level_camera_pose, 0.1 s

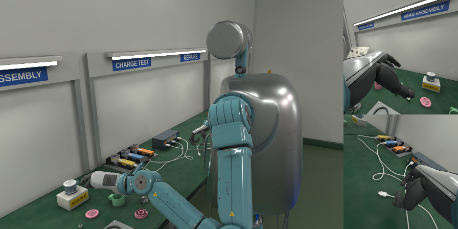R 148 613 1484, -6 94 -34, -98 1 20, 10, tips 17 29 106, 17 65 108, 6 43 74. L -256 450 764, -46 62 64, 89 39 26, 57, tips 15 3 125, 15 -96 125, 7 -44 74. Base. Camera 656, -1 26 96, 100 2 0
R537653621494594466402501520010t500500500i500500500m500500500 L436612441454562564589539526057t500500500i500500500m500500500 B500500500

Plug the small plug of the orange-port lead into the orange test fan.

R539654619498594466400500506010
